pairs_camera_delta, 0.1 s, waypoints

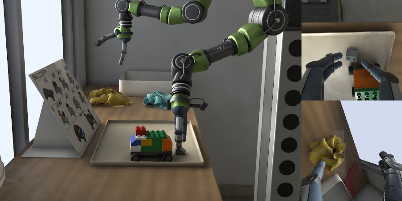R -201 -234 1968, -59 78 23, -77 -62 13, 126, tips 0 -75 146, 12 74 147, -12 74 147. L 93 127 1291, 0 98 21, -12 21 -97, 45, tips 0 32 145, 12 -31 147, -12 -30 147. Base. Camera 453, 1 -98 -22

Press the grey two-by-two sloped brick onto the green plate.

R: position x=+0 y=+0 z=-1 index index_x=+0 index_y=+0 index_z=+0 middle middle_x=+0 middle_y=+0 middle_z=+0 | L: position x=-1 y=+19 z=+5 rotation rx=-0.1 ry=+1.2 rz=+0.5 grip=-1 thumb thumb_x=+0 thumb_y=+0 thumb_z=+0 index index_x=+0 index_y=+0 index_z=+0 middle middle_x=+0 middle_y=+0 middle_z=+0 | base forward=-1 left=+0 turn_left=+0.0
